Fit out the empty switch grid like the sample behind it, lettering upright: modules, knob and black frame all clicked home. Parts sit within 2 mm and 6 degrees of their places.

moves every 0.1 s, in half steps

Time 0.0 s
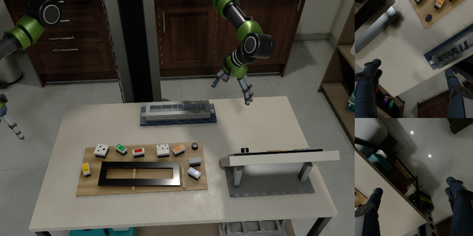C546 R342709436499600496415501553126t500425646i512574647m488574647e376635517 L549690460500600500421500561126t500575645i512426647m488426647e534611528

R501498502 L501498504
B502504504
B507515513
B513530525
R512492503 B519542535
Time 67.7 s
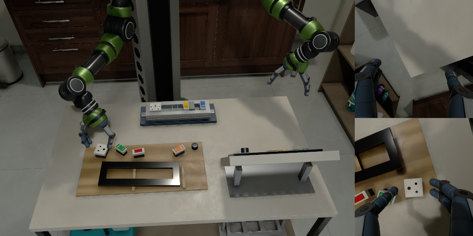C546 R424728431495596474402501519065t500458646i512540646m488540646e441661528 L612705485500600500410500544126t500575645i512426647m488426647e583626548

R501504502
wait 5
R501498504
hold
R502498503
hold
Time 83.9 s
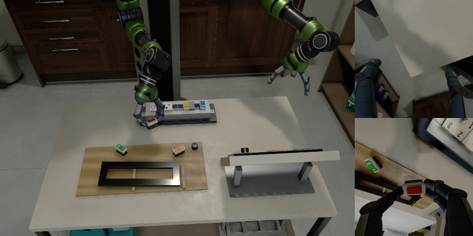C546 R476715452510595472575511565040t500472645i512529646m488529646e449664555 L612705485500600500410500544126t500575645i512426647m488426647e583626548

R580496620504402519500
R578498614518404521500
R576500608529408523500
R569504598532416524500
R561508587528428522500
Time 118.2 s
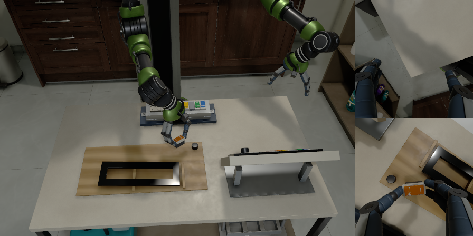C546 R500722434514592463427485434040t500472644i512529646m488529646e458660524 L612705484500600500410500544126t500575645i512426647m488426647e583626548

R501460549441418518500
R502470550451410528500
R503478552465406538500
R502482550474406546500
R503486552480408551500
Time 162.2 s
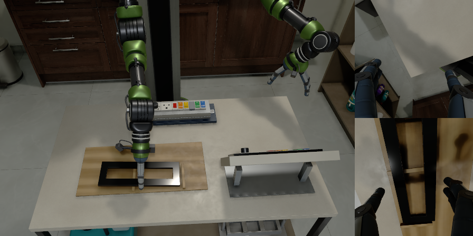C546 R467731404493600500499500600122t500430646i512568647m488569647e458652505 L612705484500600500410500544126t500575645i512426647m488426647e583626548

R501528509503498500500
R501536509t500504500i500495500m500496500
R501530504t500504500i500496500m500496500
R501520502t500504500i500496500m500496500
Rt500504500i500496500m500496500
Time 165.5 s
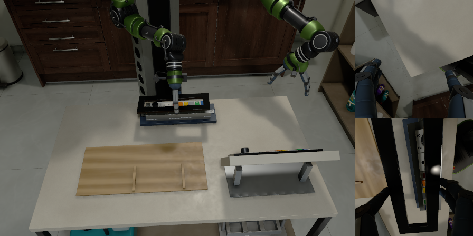C546 R500714476503600495500505600096t500443646i512557647m488557647e441663562 L612705485500600500410500544126t500575645i512426647m488426647e583626547

R528544559510490507500
R514544529
R505534511
R501524504
R498514501
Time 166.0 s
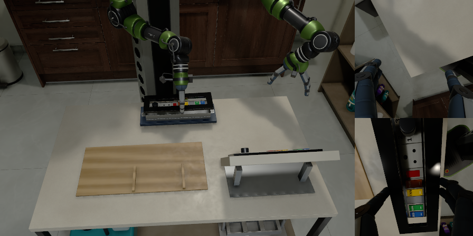C546 R503723483500600499496501600096t500443646i512557647m488557647e440663561 L612705484500600500410500544126t500575645i512426647m488426647e583626547

R498508501
hold
hold
hold
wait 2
R495500504494500499500
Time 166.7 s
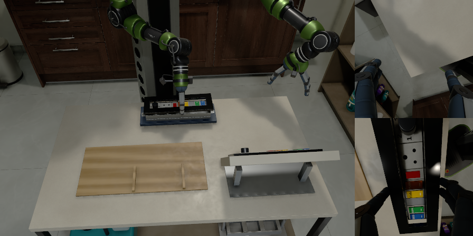C546 R503724483500600499496501600096t500443646i512557647m488557647e440663561 L612705485500600500410500544126t500575645i512426647m488426647e583626547

R493500508489500498500
R491500509484500499500
R493500508483500497500
R496504505
R500506503
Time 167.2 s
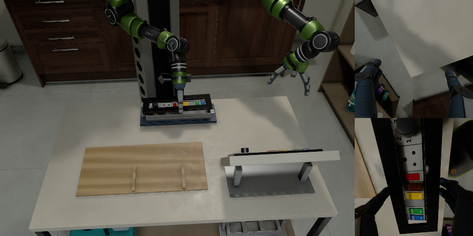C546 R502724484502599490496510599096t500443646i512557647m488557647e436662564 L612705485500600500410500544126t500575645i512426647m488426647e583626548

R504504502
R508502501
R508502501500500503500
R506504501499502506500
R503504498499502506500
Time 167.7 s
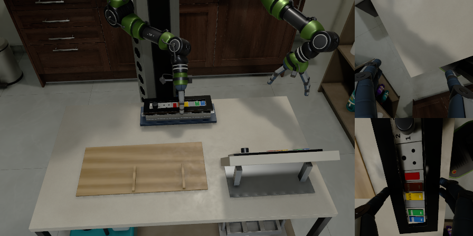C546 R503726484499599489496510599096t500443646i512557647m488557647e436662563 L612705485500600500410500544126t500575645i512426647m488426647e583626547

R502502493
R502504493508500501500
R501504494514500499500
R500508497519500499500
R499508498517500500500
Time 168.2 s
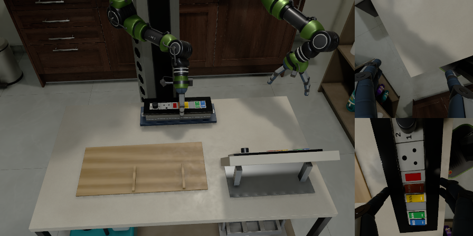C546 R503727483498600498496502600096t500444646i512557647m488557647e439663561 L612705485500600500410500544126t500575645i512426647m488426647e583626547

R500506500
hold
R500500503502500499500
hold
hold
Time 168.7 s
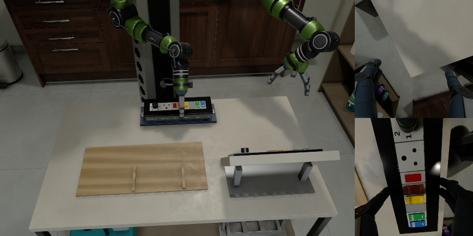C546 R503728483498600502496498600097t500443645i512557647m488557647e441663560 L612705485500600500410500544126t500575645i512426647m488426647e583626548

R500500500t500525500i500479501m500479501
Rt500508501i500493501m500493501
Rt500499500i500501500m500501500
R500498503t500498500i500502500m500502500
R500494503t500497500i500503500m500503500
R500490503t500497500i500503500m500503500
R498484501i500502500m500502500
R498480501t500498500i500499500m500501500
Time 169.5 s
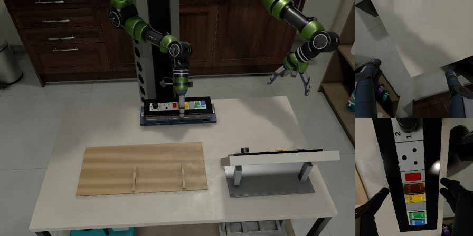C546 R503727483498600501496499600106t500439645i512562647m488562647e441663560 L612705485500600500410500544126t500575645i512426647m488426647e583626547

R497482502i500499500m500499500
R497486502
R496492501m500499500
Ri500501500m500501500
Rm500501500
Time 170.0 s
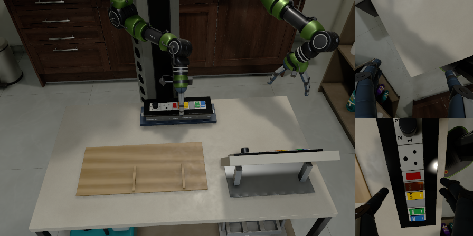C546 R502724483498600501496498600106t500438645i512561647m488561647e441663560 L612705485500600500410500544126t500575645i512426647m488426647e583626547

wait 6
R494500502t500509500i500492500m500492500
R488500501499500498500t500512500i500488500m500488500
R484500502t500512500i500488500m500488500
R484498502t500510500i500489500m500489500
R488498501499500498500t500508500i500494500m500494500
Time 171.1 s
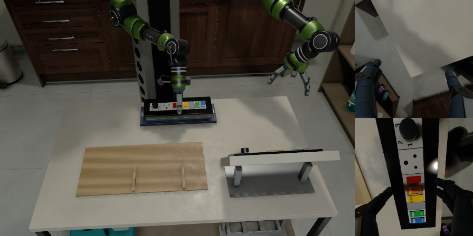C546 R500725483499600501496499600080t500451646i512549647m488549647e440663562 L612705485500600500410500544126t500575645i512426647m488426647e583626547

R491500501t500503500i500498500m500498500
R494502502497500500500t500507500i500495500m500495500
Rt500516498i500487499m500486499
R498504501t500499500i500499500m500499500
R500508503m500503500
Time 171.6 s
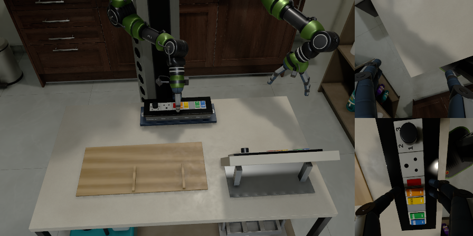C546 R499725483499600500496500600057t500464645i512539646m488538646e439663563 L612705485500600500410500544126t500575645i512426647m488426647e583626547

R498514504
R496522508m500505500
R494528509i500505501m500506501
R494534509i500505501m500507501
Rt500499500i500507501m500508501
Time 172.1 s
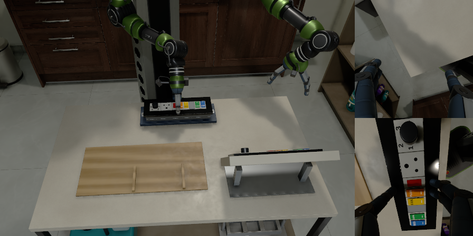C546 R499726483500600500496500600067t500455645i512540646m488539646e439663563 L612705485500600500410500544126t500575645i512426647m488426647e583625547

Rm500509501
Ri500508501m500510501
Ri500509502m500511502
Rt500498501i500509502m500511502
R495528511t500496501i500511502m500513502
R496516505t500486501i500521501m500524501
